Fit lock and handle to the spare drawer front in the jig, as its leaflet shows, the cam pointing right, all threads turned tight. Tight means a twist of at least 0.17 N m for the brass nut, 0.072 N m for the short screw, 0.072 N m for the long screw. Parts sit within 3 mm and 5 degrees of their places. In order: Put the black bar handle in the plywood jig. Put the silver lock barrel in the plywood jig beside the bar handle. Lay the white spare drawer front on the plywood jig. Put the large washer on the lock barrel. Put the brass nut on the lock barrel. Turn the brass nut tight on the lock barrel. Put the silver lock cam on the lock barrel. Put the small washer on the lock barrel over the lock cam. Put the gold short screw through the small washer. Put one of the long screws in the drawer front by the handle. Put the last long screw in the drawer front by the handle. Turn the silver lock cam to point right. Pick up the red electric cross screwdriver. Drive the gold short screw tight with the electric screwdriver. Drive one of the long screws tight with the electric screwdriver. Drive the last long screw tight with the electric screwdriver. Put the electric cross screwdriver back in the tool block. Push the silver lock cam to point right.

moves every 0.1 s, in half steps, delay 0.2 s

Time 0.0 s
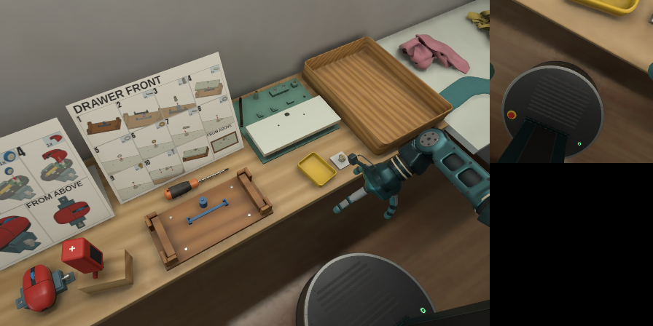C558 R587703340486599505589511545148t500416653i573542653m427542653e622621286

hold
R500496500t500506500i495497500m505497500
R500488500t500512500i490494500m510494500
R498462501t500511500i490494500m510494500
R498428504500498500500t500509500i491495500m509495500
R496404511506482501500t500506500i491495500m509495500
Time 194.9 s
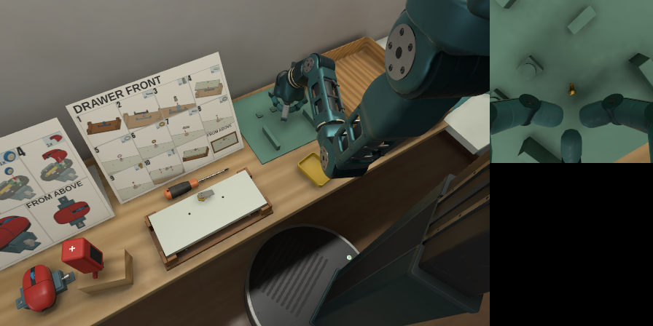C558 R540702416500600500572500431017t500483637i515508636m486508637e559647338

R500504500
R500504500
R500504500
R500506500
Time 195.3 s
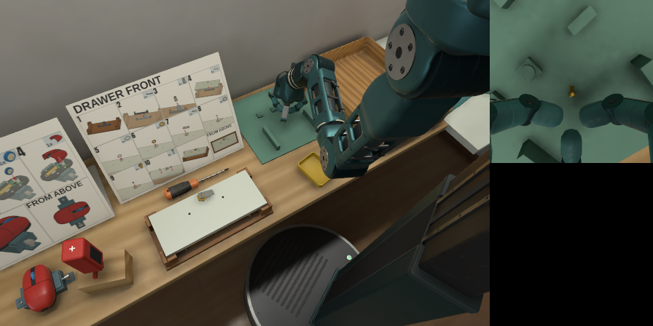C558 R540703416500600500572500431017t500483637i515508636m486508637e559647338

R500508500
R500508500
R500506500
R500506500
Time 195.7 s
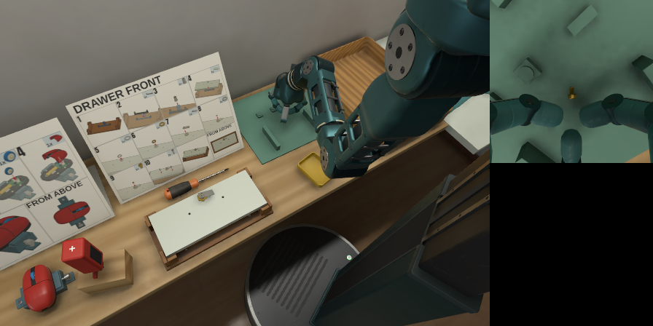C558 R540704416500600500573500431017t500483637i515508636m486508637e558647338

R500506500
R500506500
R500504500
R500504500
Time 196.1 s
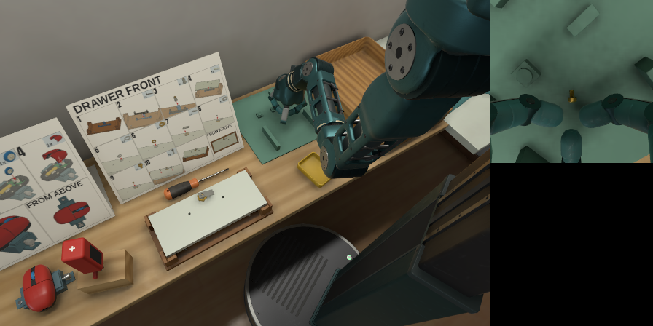C558 R540705416500600500572500431017t500483637i515508636m486508637e559647338

hold
hold
hold
R502510500500490500500
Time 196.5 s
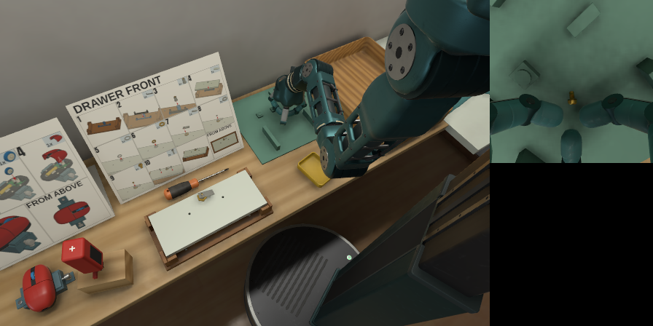C558 R540706416500600500572500431017t500483637i515508636m486508637e558647338

R502522500500480500500
R502522501500484500500
R502514500
R500510500
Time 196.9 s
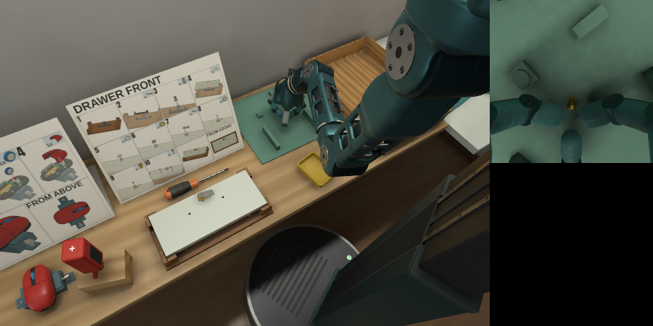C558 R541709416500600500578500438017t500483637i515508636m486508637e559647339

R500508498
R500504500
hold
hold
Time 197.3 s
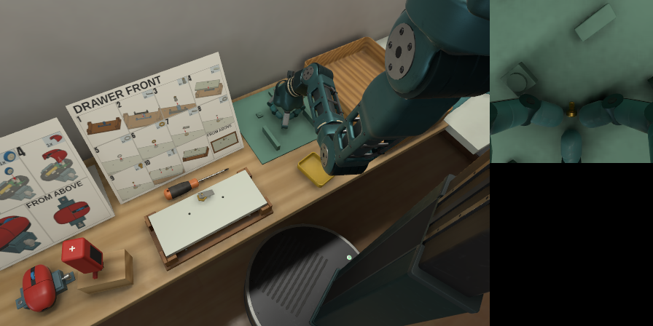C558 R541711416500600500579500438017t500483637i515508636m486508637e559647340

R500500502t500503500i498499500m503499500
Rt500506500i496498500m504497500
R501500504
R501500504t500501499i499499499m502499499
Rt500502498i496498497m503498497
Rt500503497i494497496m505497496
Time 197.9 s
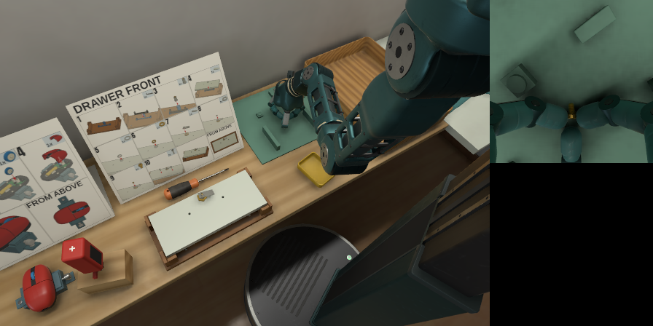C558 R541711417500600500579500438011t500487637i512507636m488507637e559647340

Rt500504497m505497496
Rt500504498i494497497m504497498
hold
Rt500504498
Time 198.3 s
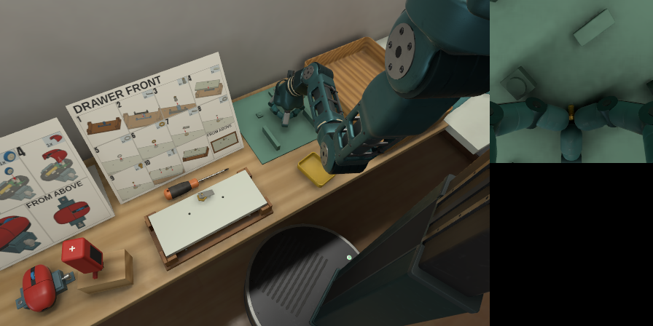C558 R541711417500600500579500438005t500488635i511506635m493504633e559647341

hold
Rt500503499i497498498m500500501
R500498500t500502499i497498499m499500501
R500496500i498498499
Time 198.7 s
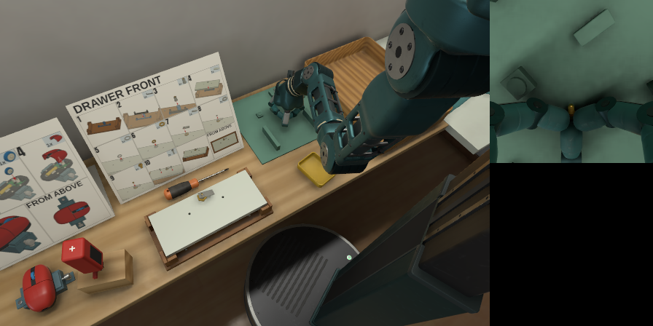C558 R541711417500600500579500438002t500489636i510506635m495503633e559647341

R500494500t500502499i498499499m499501501
R500492500t500501499m498501501
R500492500i499499499
R500494500i500499499m498501501
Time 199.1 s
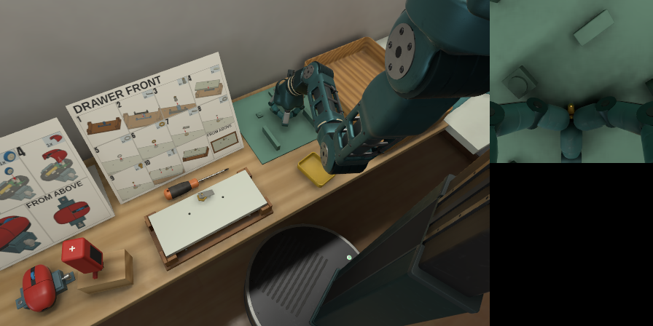C558 R541711417500600500579500438003t500489636i510506636m494503634e559647341

Rt500501500
Ri499499499
Rt500502499i498498499m501500500
Ri498498499
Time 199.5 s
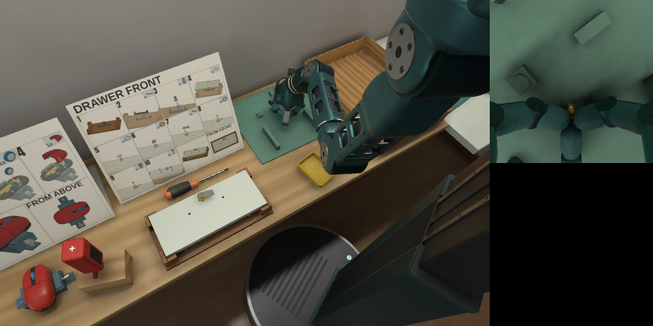C558 R541709417500600500579500438005t500489636i510506636m492505635e559647340

Ri498498499
Ri499498499
Ri499499500
Rm499500501
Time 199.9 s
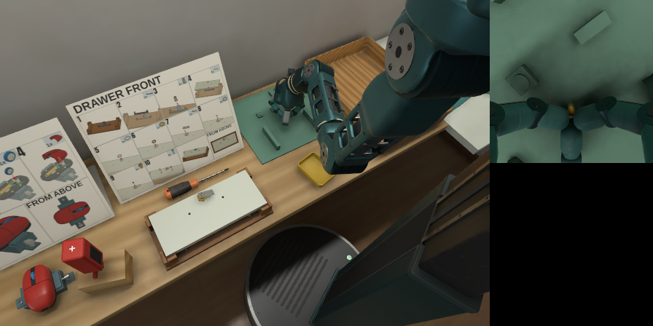C558 R541709417500600500579500438004t500489637i510506636m493504635e559647340

Rt500501499i500499500
Ri500499499
Ri500499499
hold
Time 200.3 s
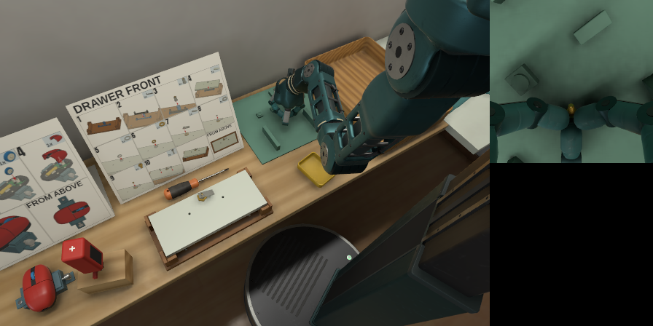C558 R541709417500600500579500438005t500489636i510506636m492504635e559647340

Ri499499500
Ri499499500
hold
Ri499498499
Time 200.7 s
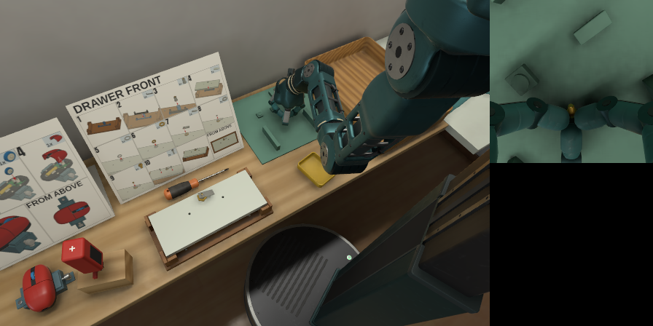C558 R541709417500600500579500438005t500489636i511506636m492505636e559647340

hold
Rt500500501i499500500m498501501
hold
hold
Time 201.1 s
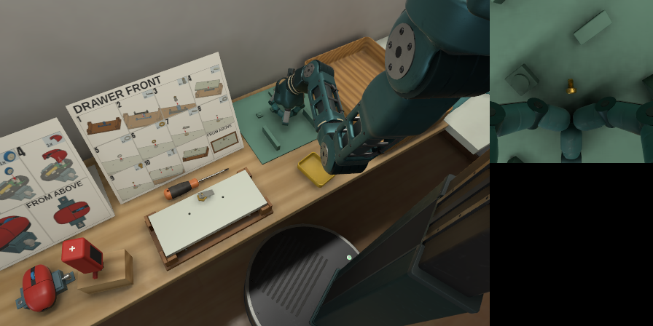C558 R541709417500600500579500438004t500489636i509505636m492505636e559647340

hold
R500494500502496500500t500499500i501501500
R500486500503490497500t500496500i504502500m496502500
R500488502510474491500
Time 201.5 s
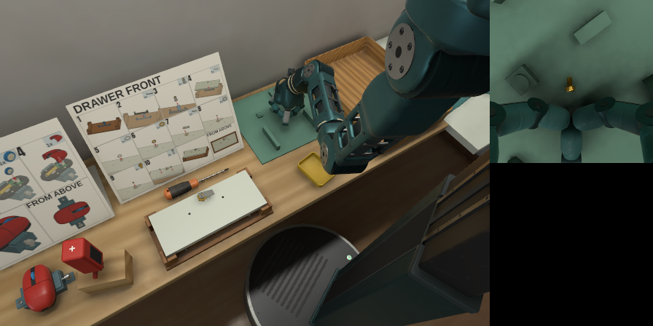C558 R541709417500600500579500438005t500489637i509505636m490506636e559647340

R499492504519458487500
R499496504521452485500
R499496504521452485500
R499496506521452485500
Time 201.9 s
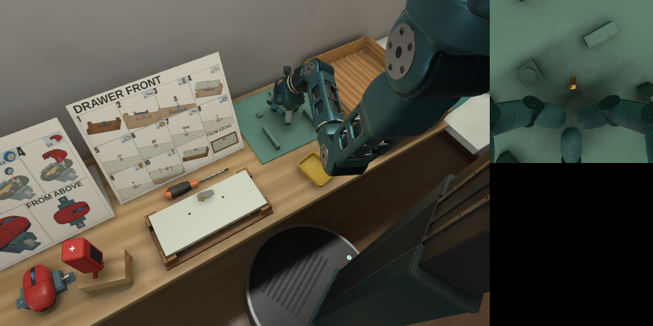C558 R541707418505600508588500453013t500485637i513507636m487507636e559647339

R499498506521452486500
R501498506521454486500
R503498503521454485500
R501498504521452485500
